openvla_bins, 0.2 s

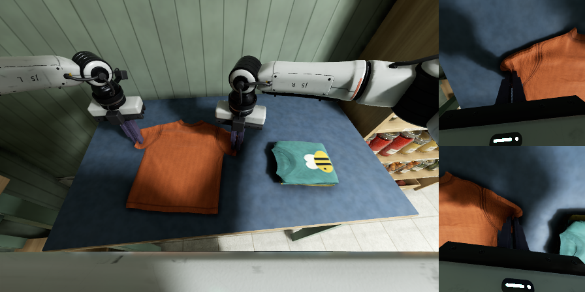R 56 -2 575, -1 58 81, 98 17 -11, 5. L -283 -22 590, 0 58 81, 100 -7 5, 4. Base. Head 0 54. Camera 480, 0 -58 -81

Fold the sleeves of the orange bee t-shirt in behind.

127 128 129 128 128 128 14 130 128 128 129 129 127 0 128 128 128 128 128
